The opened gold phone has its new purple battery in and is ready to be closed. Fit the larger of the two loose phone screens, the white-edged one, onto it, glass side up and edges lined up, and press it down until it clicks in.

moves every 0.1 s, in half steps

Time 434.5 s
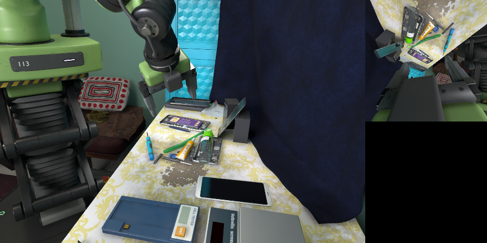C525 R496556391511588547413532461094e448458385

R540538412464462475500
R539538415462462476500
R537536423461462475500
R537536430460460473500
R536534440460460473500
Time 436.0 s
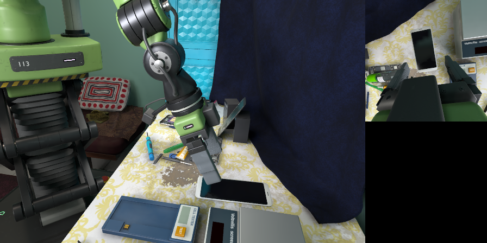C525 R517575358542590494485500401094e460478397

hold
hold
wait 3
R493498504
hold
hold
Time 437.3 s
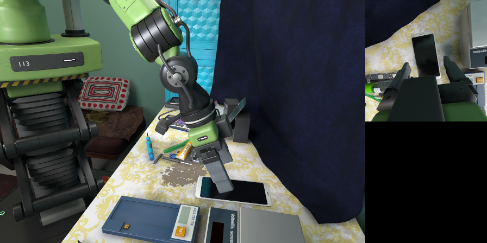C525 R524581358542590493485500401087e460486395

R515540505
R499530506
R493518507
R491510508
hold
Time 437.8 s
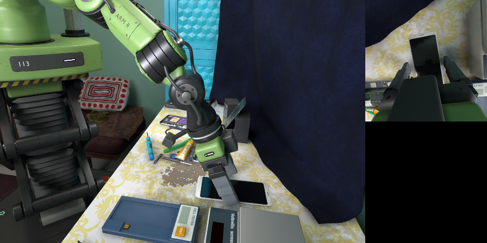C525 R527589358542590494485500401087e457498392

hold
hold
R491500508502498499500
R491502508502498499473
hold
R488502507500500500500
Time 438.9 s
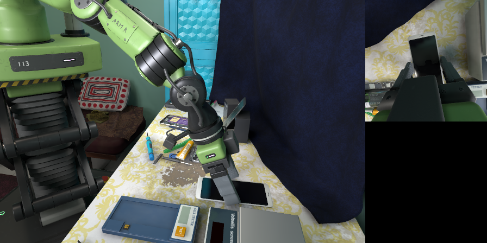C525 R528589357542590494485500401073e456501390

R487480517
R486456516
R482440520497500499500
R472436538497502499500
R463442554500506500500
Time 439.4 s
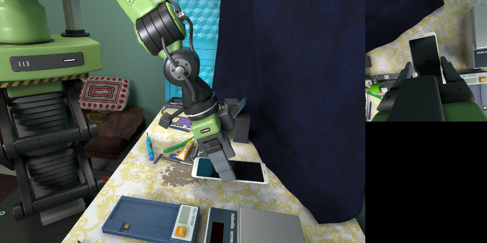C525 R525577363544590493484500401073e462483398

R455462568501508502500
R448486579501510502500
R444500588501510502500
R444504588501512502500
R443504587500512500500e511488575
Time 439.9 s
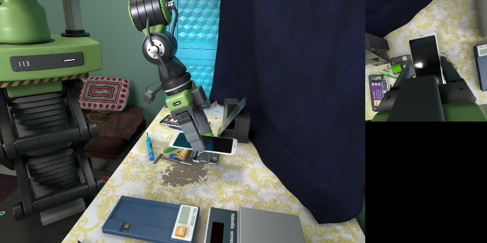C525 R512574384542590489474501403073e466467417

R443504587500510500500
R443504587501510502500
R445504586501512502500
R443506587500512500500
R443506587500510500500e496506585
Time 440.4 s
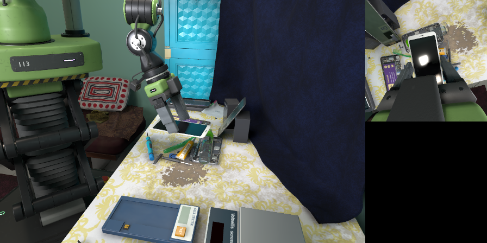C525 R499575405541590486465501406073e465461437

R450508575498506501500
R461508559
R471506541
R481502526
R490502513
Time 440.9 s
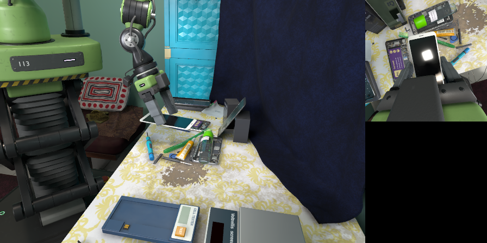C525 R490576419540590484463500407073e463462452

hold
R496500500
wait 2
R510500520
R523504542
R536508562500502500500
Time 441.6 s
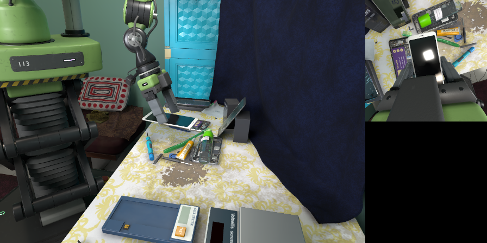C525 R492577423540590484463500407073e462462456

R542514573
R541520571
R533526557e497540533
R519528538
R508528521
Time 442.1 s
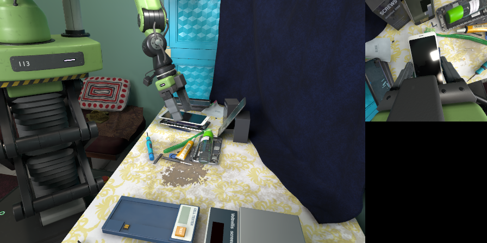C525 R502583439539590483462500408073e459468467

R504522510
R499514503
R497506499
R494502499500502500500
hold
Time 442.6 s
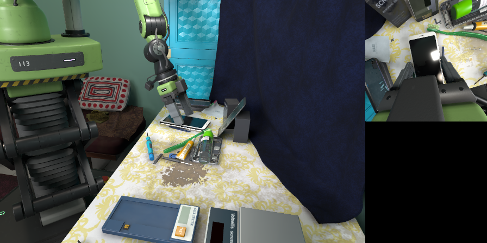C525 R503586440540590483461500408073e460472468

hold
R497504499
R497506499500500500510
R497504499500500500509
hold
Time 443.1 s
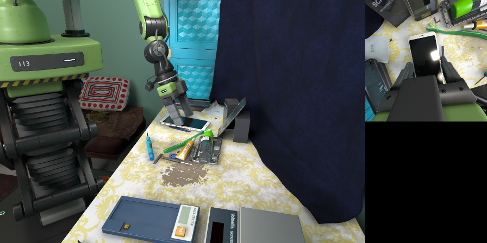C525 R503587440539590483461500408076e460473467

hold
hold
R497490502
R498482501500500500460
R507488496500500500460
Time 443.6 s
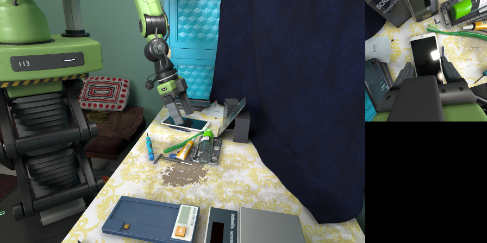C525 R503585440539590483461500408068e460471467

R515500491500500500460
R512504493499500498460
R502502499499500498461
hold
hold
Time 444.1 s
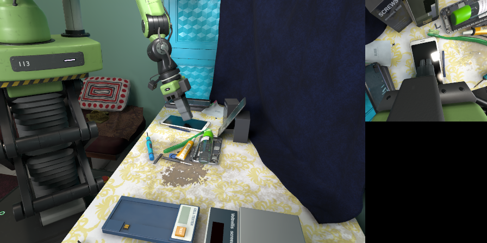C525 R505586439540590483461500408000e460471466

hold
R497500499
hold
R497500499
R496500498
hold
R497500499
hold
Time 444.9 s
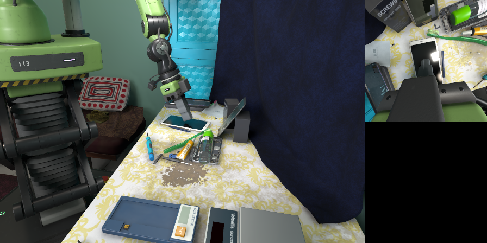C525 R505586438540590483461500408000e461472466

hold
R496504500
R496510500
R498512501
R498510501
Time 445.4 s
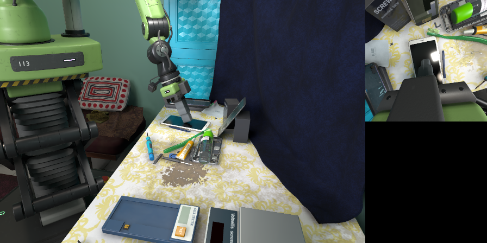C525 R505587439540590483461500408000e461473466

R498508501
R498512501
hold
hold
R496500500503500501500
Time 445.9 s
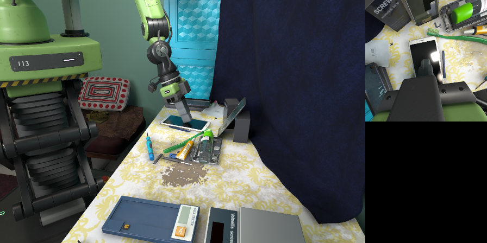C525 R505587439540590483461500408000e461473466

R494488501503500501540
R489466505501500502540
R480444510501500502540e489458505
R465432512501500502540
R456432516501500502540
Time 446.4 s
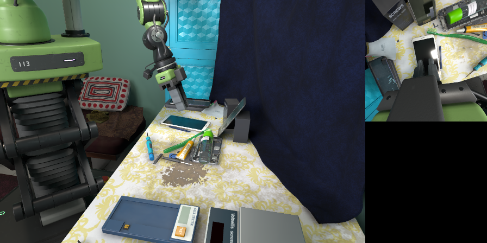C525 R502577440538591485461501408015e458463467

R455442518501500502540
R459456518501500502540
R470472512498502501540
R479484508498502501536
R486492504
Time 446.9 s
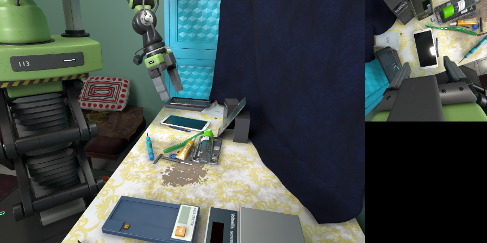C525 R493567444537592484461500408093e452451470

hold
hold
hold
hold
hold
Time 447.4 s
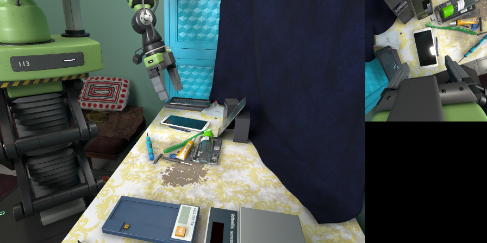C525 R492566444537592484461500408094e451451470

hold
hold
hold
hold
hold
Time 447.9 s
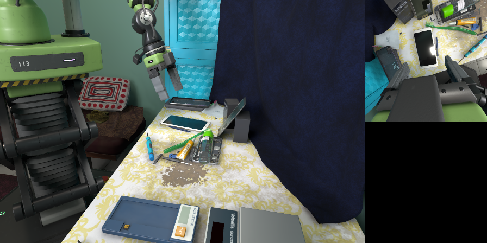C525 R492566444537592484461500408094e451451470

done
